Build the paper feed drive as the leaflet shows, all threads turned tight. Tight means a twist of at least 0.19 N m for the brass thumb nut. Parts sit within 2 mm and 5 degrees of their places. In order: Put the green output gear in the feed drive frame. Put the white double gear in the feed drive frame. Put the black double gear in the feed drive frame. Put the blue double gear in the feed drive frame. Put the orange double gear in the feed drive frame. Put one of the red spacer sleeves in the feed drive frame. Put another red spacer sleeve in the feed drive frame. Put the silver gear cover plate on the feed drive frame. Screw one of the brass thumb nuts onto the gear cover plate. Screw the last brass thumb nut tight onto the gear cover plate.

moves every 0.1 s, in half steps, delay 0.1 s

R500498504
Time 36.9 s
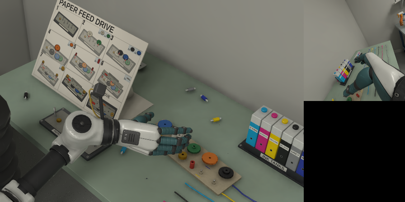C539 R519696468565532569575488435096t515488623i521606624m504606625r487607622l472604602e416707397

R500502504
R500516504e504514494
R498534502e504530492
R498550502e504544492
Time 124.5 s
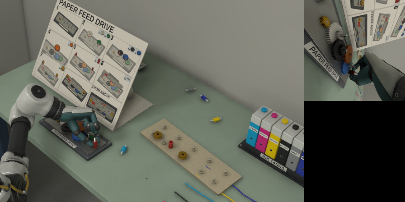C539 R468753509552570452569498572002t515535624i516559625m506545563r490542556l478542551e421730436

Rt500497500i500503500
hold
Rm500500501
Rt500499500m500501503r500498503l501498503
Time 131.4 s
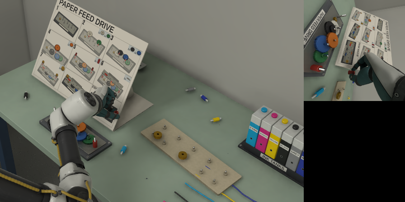C539 R479738525564571530460497592002t515534624i516558626m507545563r490542556l478541551e466714411

R390488532500460500500
R392490530500460500500
R388488532500460502500
R390490532500462502500
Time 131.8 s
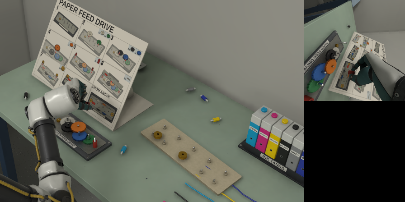C539 R457736532554570546437497578002t515534624i516558626m507545563r490542556l478541551e454723416

R394492532500462500500
R406514526500464500500
R426534520500470500500
R456530512500482502500
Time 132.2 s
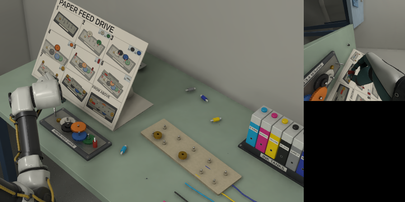C539 R436738539540571558419497559002t515534624i516558626m507545563r490542556l478541551e440728424

hold
R498498498500498500500
hold
hold
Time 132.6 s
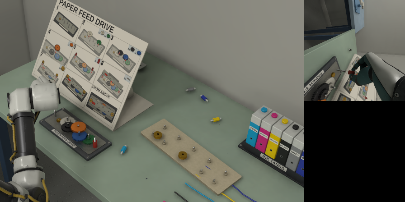C539 R433741540537571560416497555002t515534624i516558626m507545563r490542556l478541551e436730425

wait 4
R500498498
Rt502509498i501491497r499501499l500501500
hold
R498496498
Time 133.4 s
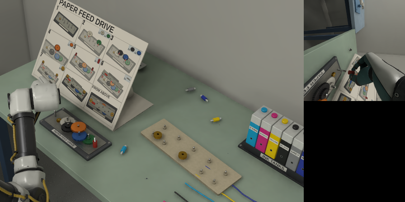C539 R433741540537571560416497555003t516534625i516558626m507545563r490542556l478542551e437730425

hold
hold
R498502496502500506500
R498508494504500510500
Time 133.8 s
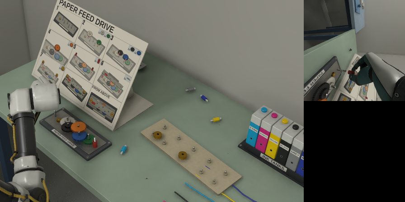C539 R433741540537571560416497555003t516534625i516558626m507545563r489543556l478542551e437730425

hold
R498500498502500504500
hold
R498498498
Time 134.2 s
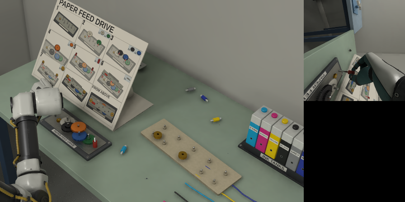C539 R433742540533572561417492555003t516534625i516558626m507545563r489543556l478542551e439730423

hold
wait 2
R500498498
R500500498
R498502498
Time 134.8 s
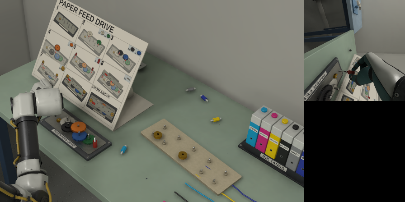C539 R433743540533572561417492555003t516534625i516558626m507545563r489543556l478542551e439730422

R498506498
R498514498
R498522498
R496524498
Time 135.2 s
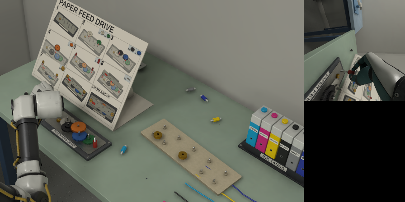C539 R433745539533572561417492555003t516534625i516558626m507545563r489543556l478542551e438730422

R498526498
R498526498
R498524498t500510497
R498514498
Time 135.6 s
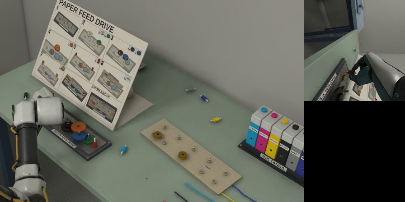C539 R433751539533572561417492555002t516534625i516558626m507545563r489543556l478542551e437731421

hold
hold
hold
hold
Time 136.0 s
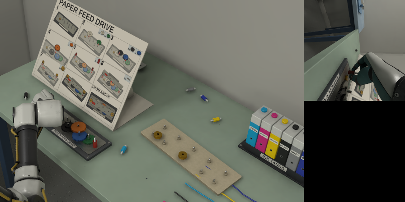C539 R433753539533572561417492555002t515534625i516558626m507545563r489543556l478542551e436731420

hold
hold
Rt501505499i501495499
Rt500501500i500499500
Rt500498500i500502500
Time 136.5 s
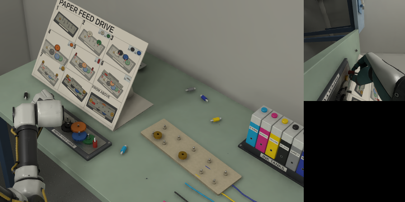C539 R433753539533572561417492555003t515534625i516558626m507545563r489543556l478542551e436731420

Rt500496500i499504500
Rt500496499
Rt500497500i499504500m500500501r500500501
Rt500499500i500502499m500501504r500499502l500500503
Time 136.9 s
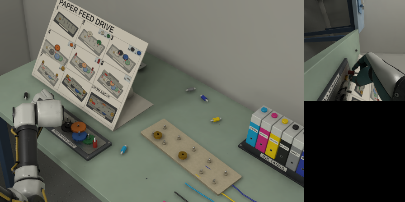C539 R433753539533572561417492555008t515531625i516562626m507545563r489543556l478542551e436731420

Rt500501500i500500499m500500505r500498506l501498505
Rm500499505r500499504l501497506
Rr500499506l501499503
R498488498m499498505r500499505l500500502
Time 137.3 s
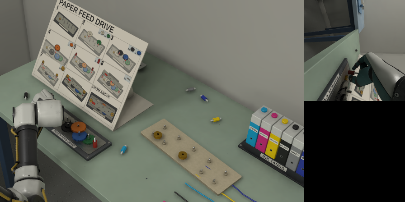C539 R433753539533572561417492555009t515530624i515563625m507545568r490541561l478540556e436731420

R498476498l500500502
R498456500
R498436500m500501502
R498438500l501500501
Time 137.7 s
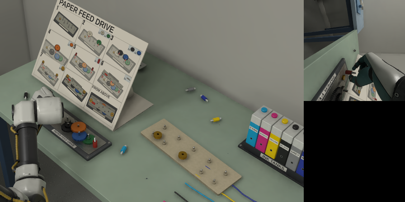C539 R433749539533572561417492555007t515530624i515563625m506543573r490540565l478540558e437731421

R498464498
Rm500500501
Rl500499501
hold
